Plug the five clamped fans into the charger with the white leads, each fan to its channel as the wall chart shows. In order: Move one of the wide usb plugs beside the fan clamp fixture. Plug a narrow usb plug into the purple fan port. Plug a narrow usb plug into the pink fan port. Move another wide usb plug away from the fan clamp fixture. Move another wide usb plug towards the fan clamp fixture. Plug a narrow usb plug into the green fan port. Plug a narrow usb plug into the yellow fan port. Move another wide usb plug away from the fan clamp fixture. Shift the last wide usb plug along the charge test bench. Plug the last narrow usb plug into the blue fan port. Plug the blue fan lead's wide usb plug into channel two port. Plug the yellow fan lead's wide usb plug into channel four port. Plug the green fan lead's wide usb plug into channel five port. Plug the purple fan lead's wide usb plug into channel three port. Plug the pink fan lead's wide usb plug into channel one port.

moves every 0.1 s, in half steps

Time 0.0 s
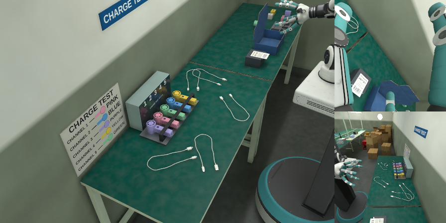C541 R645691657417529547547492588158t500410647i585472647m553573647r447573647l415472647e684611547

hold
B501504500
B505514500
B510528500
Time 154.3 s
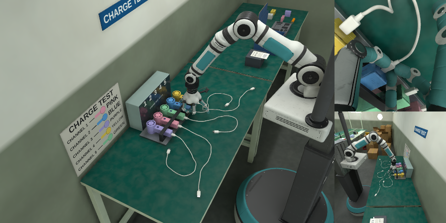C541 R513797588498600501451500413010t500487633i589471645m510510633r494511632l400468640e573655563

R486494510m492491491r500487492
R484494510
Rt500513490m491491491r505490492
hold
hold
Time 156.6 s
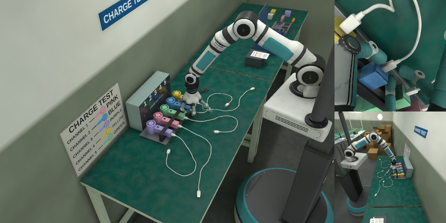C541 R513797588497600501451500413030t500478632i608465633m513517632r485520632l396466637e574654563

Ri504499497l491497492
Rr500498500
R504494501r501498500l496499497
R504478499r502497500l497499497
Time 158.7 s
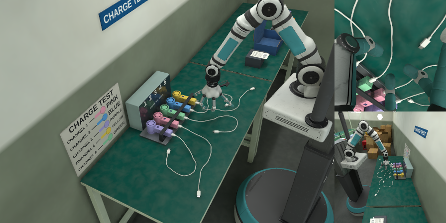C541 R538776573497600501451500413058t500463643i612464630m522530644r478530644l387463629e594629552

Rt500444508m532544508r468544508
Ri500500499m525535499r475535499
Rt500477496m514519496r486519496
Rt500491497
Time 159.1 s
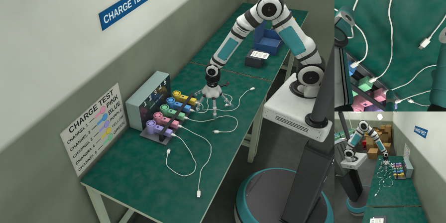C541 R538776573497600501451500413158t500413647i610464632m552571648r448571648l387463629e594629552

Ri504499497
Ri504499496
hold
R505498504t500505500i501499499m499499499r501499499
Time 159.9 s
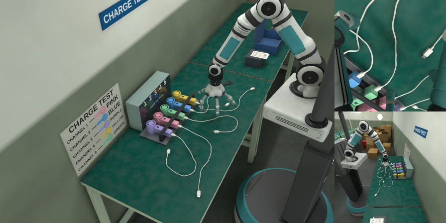C541 R545779580499600503448502415141t500424647i613463629m547565647r453564646l387463629e594629555

R551516550504508495500t500505500m494491500r506492500
R553518550504510495500t500504500m494491500r506491500
R551516550503510497500t500505500m493491500r506491500
R551516550503510497500t500506500m493491500r507491500
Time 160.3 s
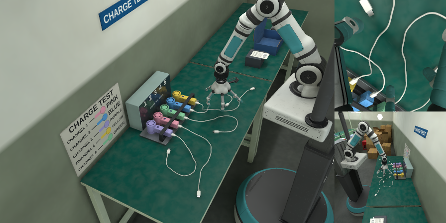C541 R555782590502600505442505419119t500430647i613463629m539554647r461554646l387463629e596630561

R554516549503512497500t500507500m493491500r507491500
R554516549503512497500t500507500m493491500r507490500
R552516548503512497500t500507500m493490500r507490500
R548516547503510497500t500508500m493490500r507490500
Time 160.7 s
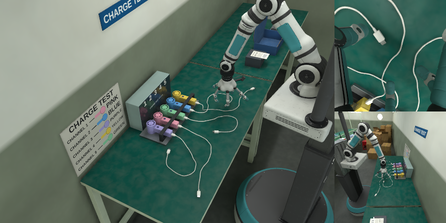C541 R566786601505600506435508424095t500439647i613463629m531543647r469543646l387463629e598632568

R542516540503508497500t500508500m493490500r507490500
R534516532503506499500t500508500m493490500r507490500
R529518526t500509500m493490500r507490500
R528520526t500510500m493490500r507491500
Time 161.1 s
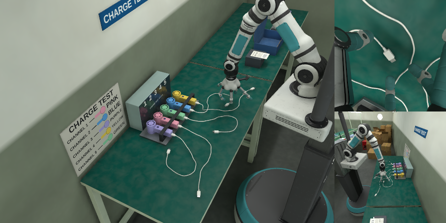C541 R573790608506600506433509427069t500450647i613463629m523531647r477531647l387463629e600634574

R524520522t500511500m493491500r507491500
R522518517t500511500m497496500r503496500
R513510511t500511500m497496500r503496500
Rt500511500
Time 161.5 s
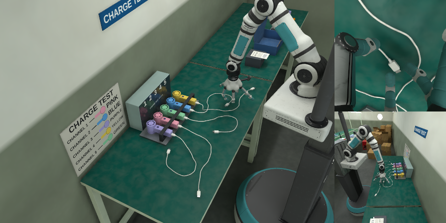C541 R577794611506600507433509427049t500463647i613463629m518525647r482525647l387463629e600637579

Rt500503499m498497499r502497499
Rt500512495i498501502m492489495r508489495l504501504
Rt500502500i500501500m500499500r500499500l501500500
Rt500503499m499498499r501498499
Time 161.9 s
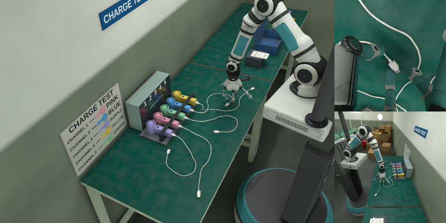C541 R577794611506600507433509427035t500471645i612464630m514519645r486519645l389464631e600637579

Rt500510497i498501502m496494497r504494497l502501501
Rt500500501i501499499m502504501r498503501l497499497
Rt500501500i499500500m500501500r500500501l496499497
Rt500494503i501499499m505507503r495507503l496499497
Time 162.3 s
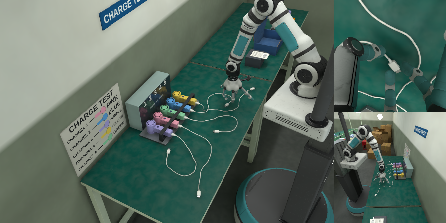C541 R577794611506600507433509427034t500474645i611464630m514520645r485520645l390464632e600637579

Rr497504502l496499496
R499502502
R493516508500502500500
R488528513500504500500l496499496
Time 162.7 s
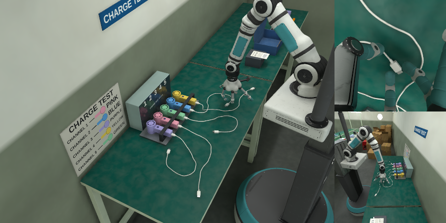C541 R575796612507600507432509427042t500471646i613463629m517523646r483523647l390465632e599639580

R488530511l496499496
R494524506
R499520502
R499518502t500501500m499499500r501498500l498499497
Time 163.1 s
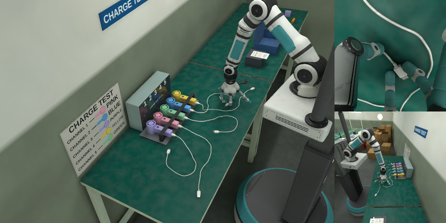C541 R574802613507600507431509428042t500471646i613463629m517524647r483523647l390465632e596644583

R502512501t500504500m497496500r503496500
R503506499
Rt500504500m497497500r503496500
R504504501t500504500m497497500
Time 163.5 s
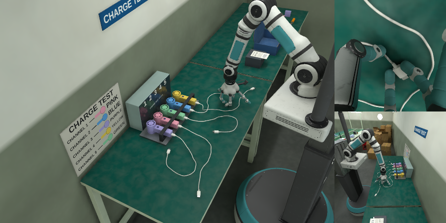C541 R573802613506600506432509428033t500476646i613463629m515520646r485519646l391465633e595645583

Rt500502499m498499499r501499499l496499497
R506506502t500503498i496501503m497498498r502498498l499500499
R506504500i494502506l503501502
R506500500t500503499i494502505m497497499r503497499l506502505
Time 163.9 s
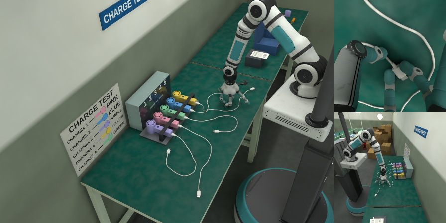C541 R573803613506600506431509428029t500479645i608464633m515518645r486518645l392465634e595645583

R504498499i494502505m497498500l506502505
R504496499i494502505l506502505
R503492499i494502505l506502504
R502490501i495502504
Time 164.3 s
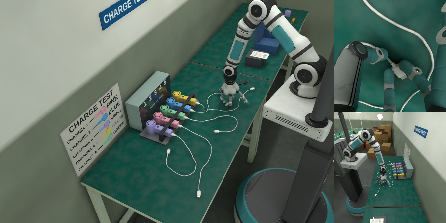C541 R574802613507600507432509428026t500481644i602466638m515517646r486516645l399468639e595644583

R502486501i498501501
R502484501i501500499l504501502
R502480501i501500499l504501502
R503476499i497501502l505501502
